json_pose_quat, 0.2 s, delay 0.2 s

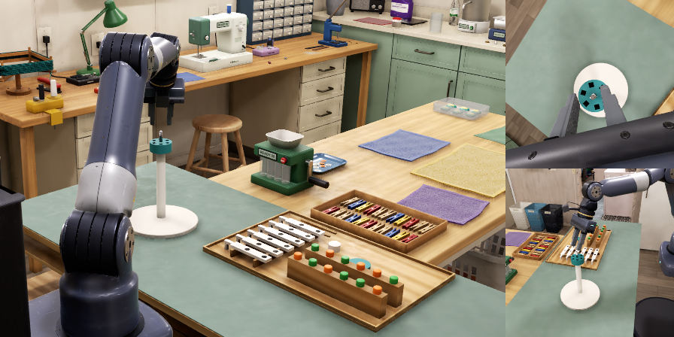R 571 400 292, 25 33 -91, 77 -64 -2, 32. Base. Camera -696 -1017 869, 71 61 -35, 66 -75 4
{"arm": {"position": [0.571, 0.400, 0.292], "rotation": [0.096, -0.885, -0.415, -0.187], "gripper": 0.032}, "base": [0.000, 0.000, 0.000]}

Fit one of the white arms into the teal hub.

{"arm": {"position": [0.572, 0.401, 0.292], "rotation": [0.098, -0.885, -0.414, -0.187]}, "base": [-0.004, 0.065, 0.000]}
